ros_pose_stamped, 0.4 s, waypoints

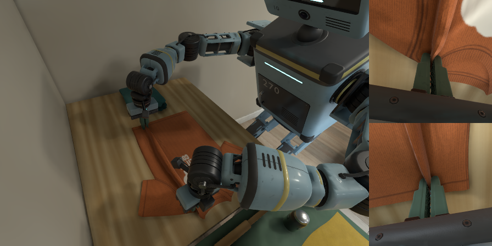R 664 -175 14, 0 0 -100, 100 8 0, 4. L 630 206 14, 0 -1 -100, -100 -9 0, 4. Base. Camera 784 356 536, -38 -63 -68, -89 45 8
right_pose: {position: {x: 0.6636, y: -0.1749, z: 0.0144}, orientation: {x: -0.676, y: -0.736, z: -0.002, w: 0.001}}
right_gripper: {position: 0.0039}
left_pose: {position: {x: 0.6302, y: 0.2065, z: 0.0144}, orientation: {x: 0.739, y: -0.673, z: 0.002, w: 0.003}}
left_gripper: {position: 0.0037}
base: {forward: 0.0000, left: 0.0000, turn_left: 0.000}

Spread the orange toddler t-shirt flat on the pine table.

right_pose: {position: {x: 0.6640, y: -0.1755, z: 0.0248}, orientation: {x: -0.676, y: -0.737, z: -0.005, w: -0.008}}
right_gripper: {position: 0.0006}
left_pose: {position: {x: 0.6306, y: 0.2074, z: 0.0250}, orientation: {x: 0.739, y: -0.673, z: 0.007, w: -0.001}}
left_gripper: {position: 0.0011}
